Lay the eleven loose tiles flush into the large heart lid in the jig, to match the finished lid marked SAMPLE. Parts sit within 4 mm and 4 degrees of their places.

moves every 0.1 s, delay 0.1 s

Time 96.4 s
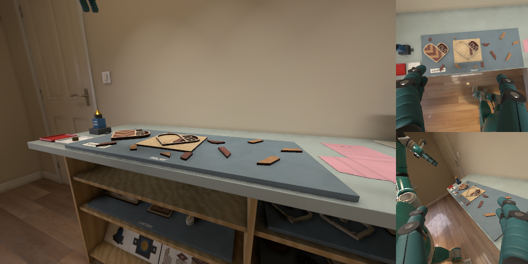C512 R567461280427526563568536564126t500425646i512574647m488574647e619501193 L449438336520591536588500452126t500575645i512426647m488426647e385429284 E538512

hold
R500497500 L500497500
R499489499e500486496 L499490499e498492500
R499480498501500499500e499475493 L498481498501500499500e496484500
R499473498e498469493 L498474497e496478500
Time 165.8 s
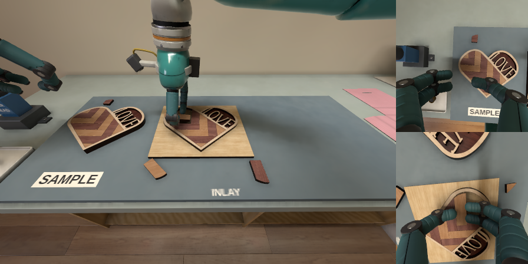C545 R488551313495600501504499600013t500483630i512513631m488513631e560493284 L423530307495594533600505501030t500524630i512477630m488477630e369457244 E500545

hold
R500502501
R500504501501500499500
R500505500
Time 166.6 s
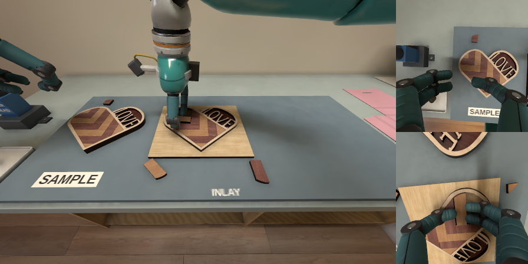C545 R488553313496600502503498600013t500483630i512513631m488513631e560494284 L423530307495594533600505501030t500524630i512477630m488477630e369457244 E500545

R503500497
R501500498500500498500
R500501500500500495500
hold
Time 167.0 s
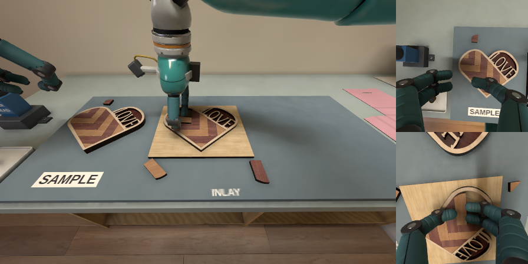C545 R489553312499600502503498600013t500483630i512513631m488513631e559493284 L423530307495594533600505501030t500524630i512477630m488477630e369457244 E500545

hold
hold
Rt500502499i500498499m500498499
Rt500500499i500499500m500499500
Rt500498500i500502500m500502500
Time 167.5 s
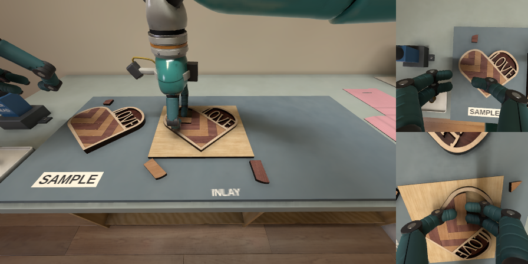C545 R489553312500600502503498600013t500483630i512513631m488513631e558493284 L423530307495594533600505501030t500524630i512477630m488477630e369457244 E500545

Rt500497500i500503500m500503500
Rt500496500i500506500m500506500
Rt500493500i500509500m500510500
Rt500495500
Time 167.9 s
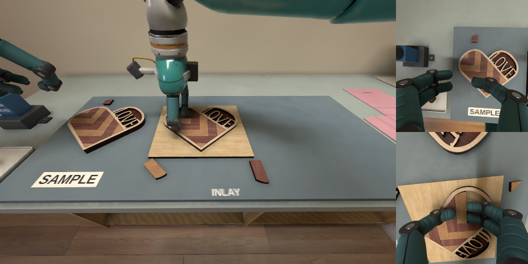C545 R489553312500600502503498600020t500479630i512517631m488517632e558493284 L423530307495594533600505501030t500524630i512477630m488477630e369457244 E500545

Rm500505499
hold
hold
Rt500501500
hold
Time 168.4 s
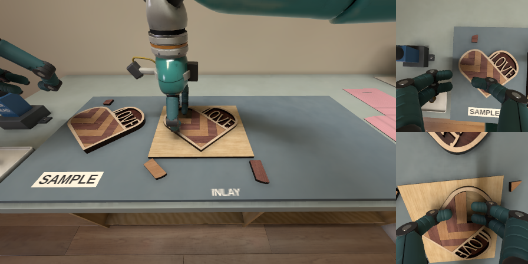C545 R489553312500600502503498600030t500476630i512523631m488523631e558493284 L423530307495594533600505501030t500524630i512477630m488477630e369457244 E500545

Ri500500499 L505501498499499500500
L513502494498496499500
L524505488498492496500
L534509483498488493500
R503495500 L541512479498484491500e513516522
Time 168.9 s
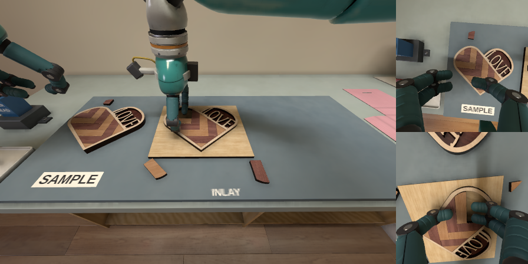C545 R489553312500600502503498600030t500476630i512523630m488523631e558493284 L431532303496595530599501510030t500524630i512477630m488477630e371461250 E500545

R508487499501499500500 L547514477498481489500e516520525
R519481498504496501500 L551516475497480488500e521527527
R533478497509493503500 L551518474495479489500e526533529
R545479497514490505500e562490493 L550519474493478492500e534535531
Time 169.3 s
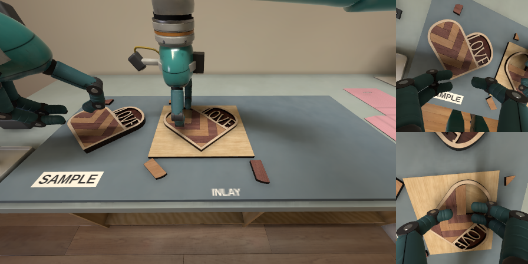C545 R495547312498600507499493600030t500476630i512523630m488523631e570491284 L452539293503596526592487538030t500524630i512477630m488477630e380472262 E500545

R553481496516488504500 L550520476489478496500
R558483496515486502500 L546520479487480499500
R558487496512486499500 L538522482485483501500
R557487496508486496500 L528520487488488502500
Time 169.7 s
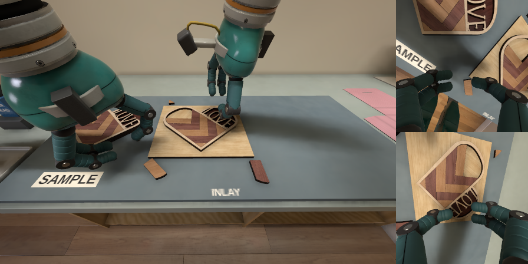C545 R518539311490595529481470594030t500476630i512523630m488523631e600485276 L473548283502599510574492566030t500524630i512477630m488477630e399487274 E500545

R556488497504486492500 L517516492493493501500
R557489497502486490500e541471473 L508511496497496500500
R557490497500487489500e536470472 L502505499
R558491498498487488500e531472471 L500501500500500500500
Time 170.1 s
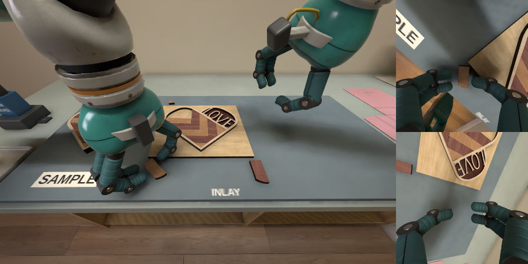C545 R544533309495594533458468585030t500476630i512523630m488523631e619473263 L479554279500600500567500574030t500524630i512477630m488477630e405491276 E500545

R557493498498487489500e527474470
R554494498499487490500
R548496498500489492500
R537497499501491494500
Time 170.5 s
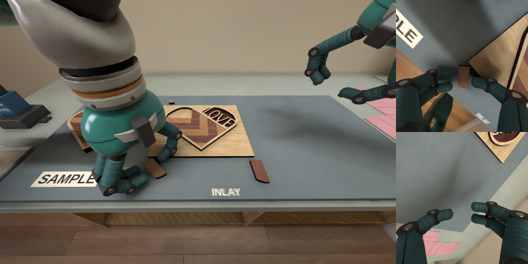C545 R569530308503595531438477575030t500476630i512523630m488523631e630463249 L480554279500600500567500574030t500524630i512477630m488477630e405491276 E500545

R525500499501494496500
R514501499501497498500
R506501500
hold
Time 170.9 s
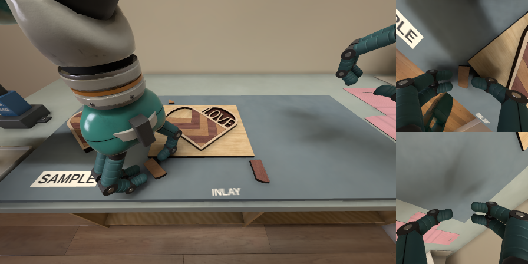C545 R578530308505594533431479570030t500476630i512523630m488523631e633460244 L479553279500600500567500574030t500524630i512477630m488477630e405491276 E500545

hold
hold
L501504500500501500500t500495499i500505500m500505500
L501506501
L500505501t500495500
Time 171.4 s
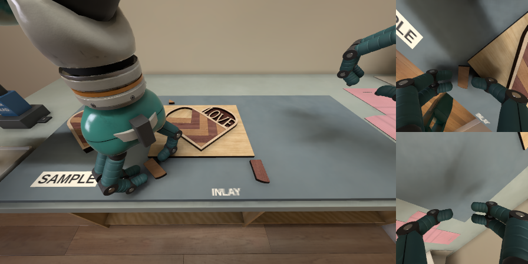C545 R579530308506594533431479570030t500476630i512523630m488523631e633460244 L480555279500600500568500573027t500522629i512478630m488479630e406492276 E500545

Li500505500m500505500
L500500499t500498500i500505500m500505500
Lt500498500i500505500m500505500
Lt500497500i500505500m500505500
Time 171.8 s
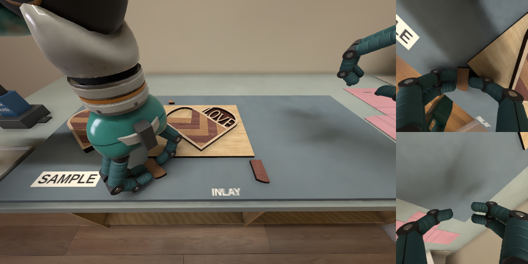C545 R579530308506594533431479570030t500476630i512523630m488523631e633460244 L480555279500600500568500573017t500518630i512484630m488484630e405492276 E500545

Lt500496500i500505500m500505500
Lt500496500i500505500m500505500
Lt500499498i500501499m500501499
L500497500t500497497i500502498m500502498
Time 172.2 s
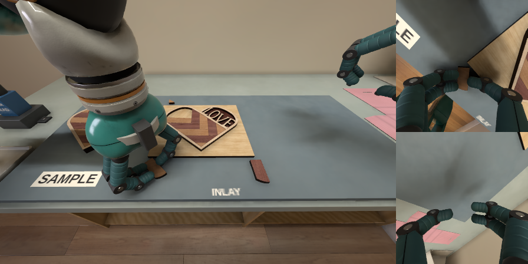C545 R579530308506594533431479570030t500476630i512523630m488523631e633460244 L480555279500600500568500573013t500517631i512487631m488487631e405492276 E500545

L500493501
L502488505501496500500t500495498i500504499m500504499
L503485508502490499500
L505485513504481497500
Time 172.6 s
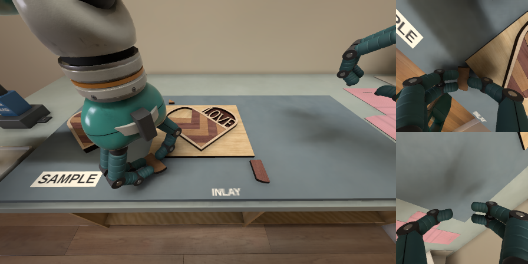C545 R579530308506594533431479570030t500476630i512523630m488523631e633460244 L480550281501600502562498578013t500517630i512487631m488487631e406490277 E500545

L506487517506473495500e500497500
L507490519507468493500
L507492521508465491500
L507495520506464490500
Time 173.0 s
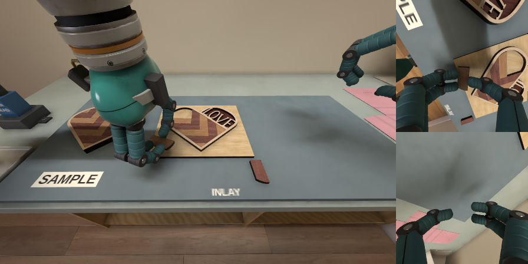C545 R579530308506594533431479570030t500476630i512523630m488523631e633460244 L483546290507599513520486597013t500517630i512487632m488487631e405491276 E500545

L508495521505463490500
L508497522503462490500
L508498522500462490500
L508499522498463491500
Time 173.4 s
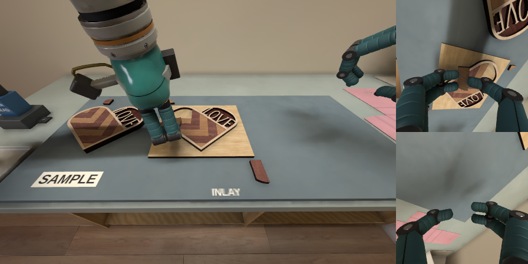C545 R579530308506594533431479570030t500476630i512523630m488523631e633460244 L487544300510597522461484591013t500517630i512487632m488487631e408497274 E500545

L508500521496463492500e515509502
L508501521495464493500
L508501522494464495500
L508503523491463497500
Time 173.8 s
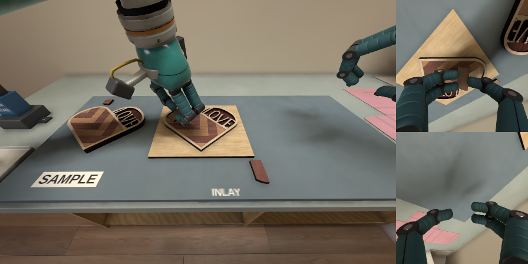C545 R579530308506594533431479570030t500476630i512523630m488523631e633460244 L490545309508598519417496556013t500517630i512487632m488487631e416501275 E500545

L508504523491463498500
L507507520492467500500
L506509516493473501500
L504510511496481500500
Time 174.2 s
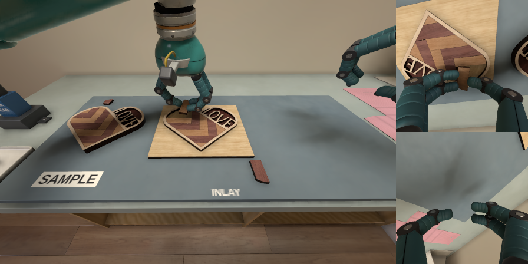C545 R579530308506594533431480570030t500476630i512523630m488523631e633460244 L493548318502600507400501509013t500517630i512487632m488487631e428503278 E500545

L502510507499489500500
L500507503
hold
L500500500501500500500
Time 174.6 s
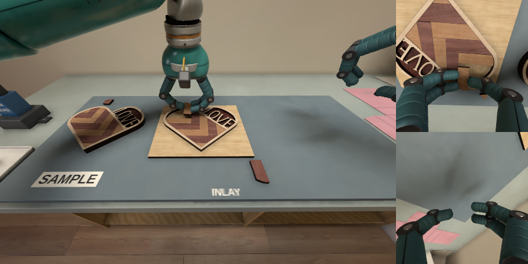C545 R578530308506594533431479570030t500476630i512523630m488523631e633460244 L493551319501600506400501499013t500517630i512487632m488487631e430504278 E500545

hold
hold
L500503500498500500500
L499505500497500499500
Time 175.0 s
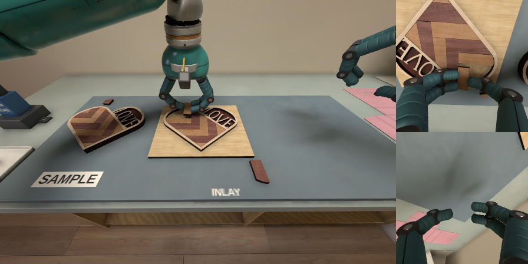C545 R579530308506594533431479570030t500476630i512523630m488523631e633460244 L493551319501600505400501499013t500517630i512487632m488487631e430504278 E500545

L500505500t500496498i500504497m500504497
L500504500
hold
L501501499
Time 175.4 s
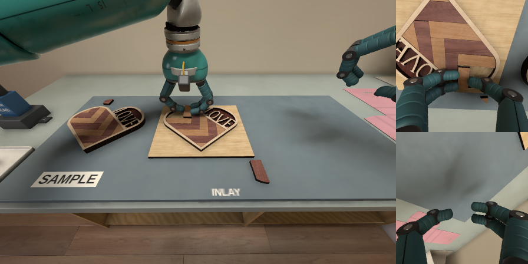C545 R579530308506594533431479570030t500476630i512523630m488523631e633460244 L493553319502600504400502499013t500518630i512488631m488488631e430505277 E500545

L502501498
L502500498499500500500
L501500499497500500500
L501500500495500500500
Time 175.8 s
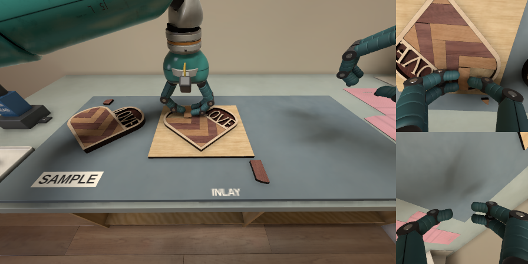C545 R579530308506594533431479570030t500476630i512523630m488523631e633460244 L494553319502600502400502499013t500518631i512488630m488488630e431505277 E500545

L501500500496500500500
hold
hold
R491501495498497499500t500498500i500502500m500502500 Lt500497499i500501500m500501500
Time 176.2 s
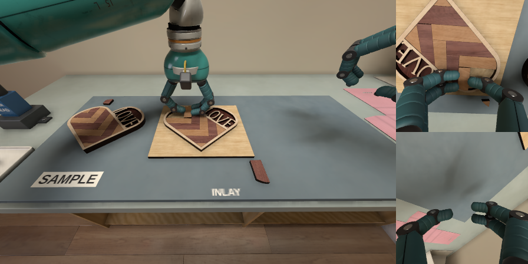C545 R579530308506594533431479570030t500476630i512523630m488523631e633460244 L494553319502600498400502499013t500518631i512488630m488488630e432504278 E500545

R482504490497493499500 Lt500499500i500500501m500500501
R473508484497489499500 Lt500502500i500498500m500498500
R466511480496485498500 Lt500503500i500497500m500497500
R459514477496480498500 Lt500505500i500495500m500495500
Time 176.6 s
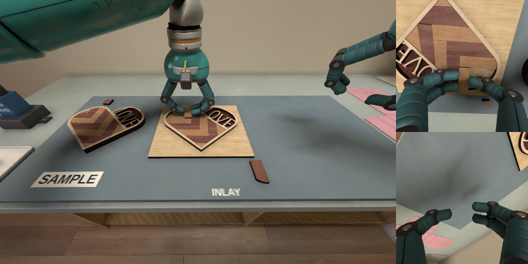C545 R567533301503596529420485559033t500474630i512525630m488525631e630464249 L494553318502600498400502499016t500520631i512487631m488487631e432504278 E500545

R456516475497478499500 L498499500t500507500i500491500m500491500
R455517474496478498500e480519526 L495492499501502500500t500504499i500492500m500492500
R454518474495478497500e474520531 L490483498502504500500i500494500
R455519475492478497500 L478478497508511499500
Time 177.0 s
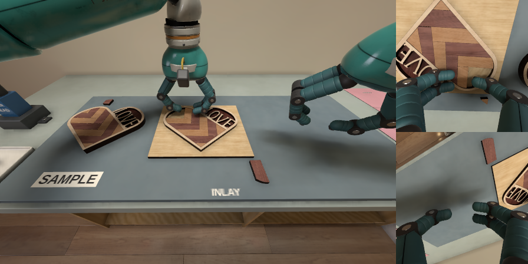C545 R547541290497597523405490529033t500474630i512525630m488525631e621473261 L492549318502600500400502502029t500525630i512479631m488478631e429503278 E500545

R457521477489479496500 L467478494515519498500t500499499
R462520481487482496500 L457478491519526499500
R470520484487485496500 L451481490519530503500
R480518490491490497500 L447483490515533507500
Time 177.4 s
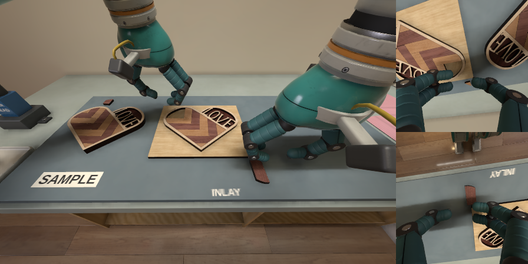C545 R530550281499600504400499502034t500474630i512525630m488525631e605483273 L474540315506596526408496538029t500524629i512477631m488477631e404500271 E500545

R490514495496495499500 L446485490510534511500
R496508497 L445487491506534515500
L446488492501534517500
L446490492498533518500
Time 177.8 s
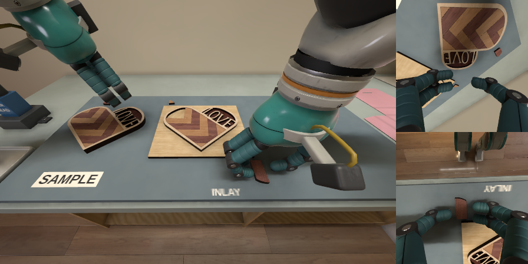C545 R528554279500600500400500498034t500474630i512525630m488525631e601486275 L450533312503594533442474577029t500524629i512477631m488477631e382486259 E500545

L447491492497533518500
L452493493498530516500
L459495494499525513500
L471499495500518508500
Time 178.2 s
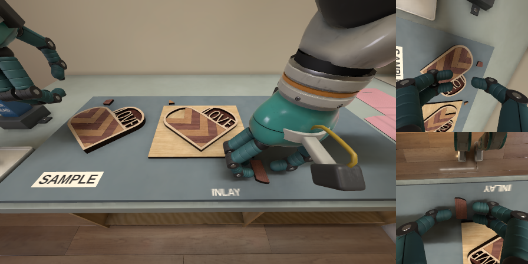C545 R528554279500600500400500498034t500474630i512525630m488525631e602486275 L428530308495595532488468594029t500524629i512477631m488477631e370473247 E500545

L481501497501512505500
L491501499
L497500500500501501500
hold
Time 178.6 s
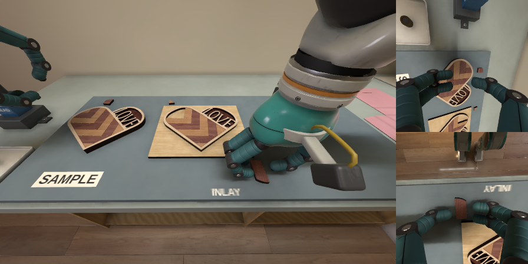C545 R528554279500600500400500498034t500474630i512525630m488525631e602486275 L423530307495594533500467594029t500524629i512477631m488477631e368470243 E500545

L500500500500500500500
hold
R500501500t500505500i500496500m500496500 L500500500
R500504500499500500500t500506500i500495500m500495500
R500506500m500495500
R500505500t500503500i500495500m500495500
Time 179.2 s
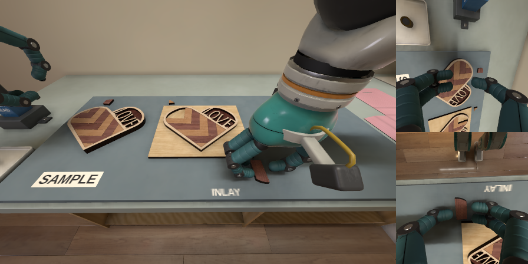C545 R528555279500600500400500498026t500479630i512521630m488522631e601486274 L423530307495594533500467594029t500524629i512477631m488477631e368470243 E500545

Rt500502500i500495500m500495500
Ri500495500m500495500
Rt500503499i500495500m500495500
Rt500504499i500495500m500495500
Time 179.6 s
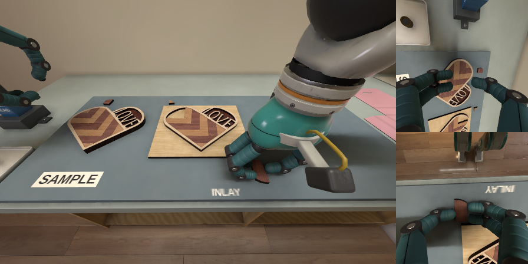C545 R528556279500600500400500498018t500481630i512516630m488516631e601487274 L423530307495594533500467594029t500524629i512477631m488477631e368470243 E500545

Rt500504500i500495500m500495500
Rt500499500i500499500m500499500
R500500500t500501499i500499499m500498499
R500497500t500503497i500498498m500498498
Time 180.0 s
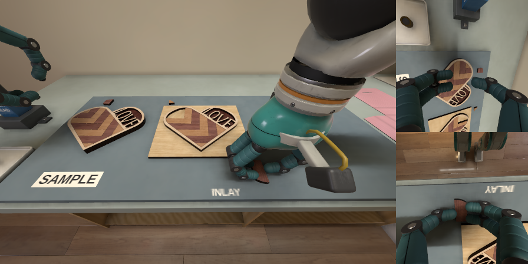C545 R528556279500600500400500498014t500482630i512513631m488513631e601487274 L423530307495594533500467594029t500524629i512477631m488477631e368470243 E500545

R499493501
R496487504501503501500t500504498i500497499m500497499
R491483509502508502500
R483484515506516504500
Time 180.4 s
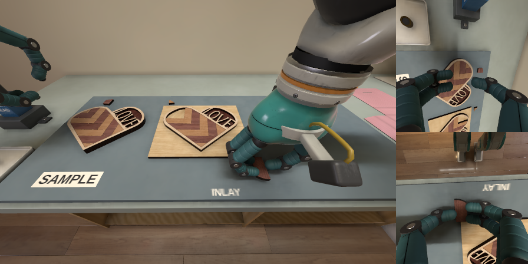C545 R526552280499600501400499502014t500482629i512514631m488514631e601484276 L423530307495594533500467594029t500524629i512477631m488477631e368470243 E500545

R477487520510524507500
R473489524512530511500
R471492526512534514500
R469495528508536515500
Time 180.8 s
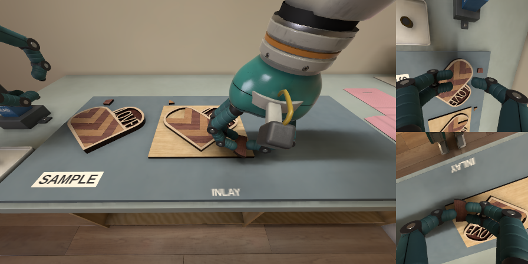C545 R516546290490598518409483538014t500482629i512514631m488513631e595489277 L423530307495594533500467594029t500524629i512477631m488477631e368470243 E500545

R468496529503535514500
R468498530497536512500
R467500531491537509500
R468502531486535505500
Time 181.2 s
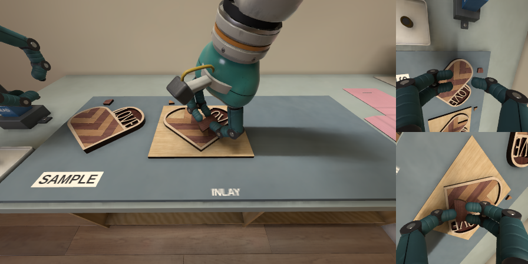C545 R501545303484595526447470579014t500482629i512514631m488513631e582496279 L423530307495594533500467594029t500524629i512477631m488477631e368470243 E500545

R470504529483533502500
R473507525483529499500
R478509520485523497500
R486511514490516498500
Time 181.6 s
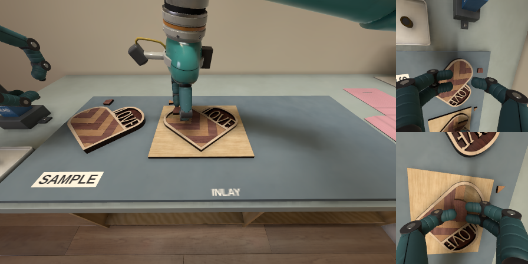C545 R489547315492599507491492599014t500482629i512514631m488513631e560496283 L423530307495594533500467594029t500524629i512477631m488477631e368470243 E500545

R492511508496509499500
R497507504499504500500
hold
hold
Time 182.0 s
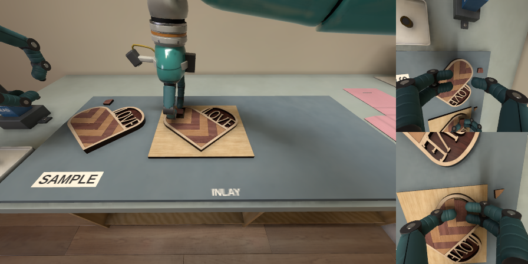C545 R486551318493600500504500600014t500482629i512514631m488513631e555497282 L423530307495594533500467594029t500524629i512477631m488477631e368470243 E500545

R500501500
hold
Rm500496498
R500501500501500500500
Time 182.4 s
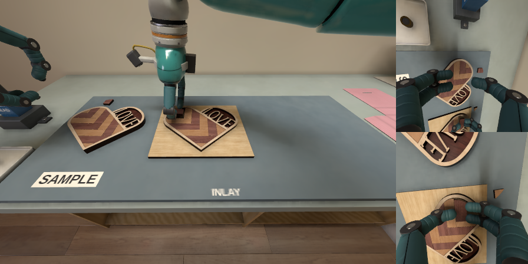C545 R486551318493600501504499600014t500482629i512514631m488513631e555497282 L423530307495594533500467594029t500524629i512477631m488477631e368470243 E500545

R499503500501499499500
R499504501501499499500
R500504501
R501504500
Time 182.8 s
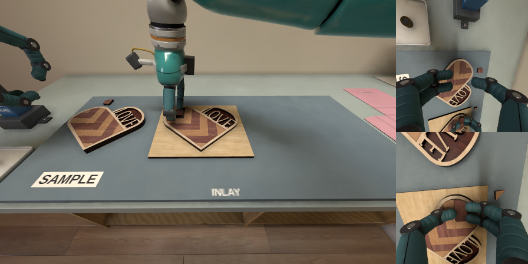C545 R485552318494600502503498600014t500482630i512513631m488513631e555497282 L423530307495594533500467594029t500524629i512477631m488477631e368470243 E500545

R501502499
R501500498
R502500498
R502501498500500498500
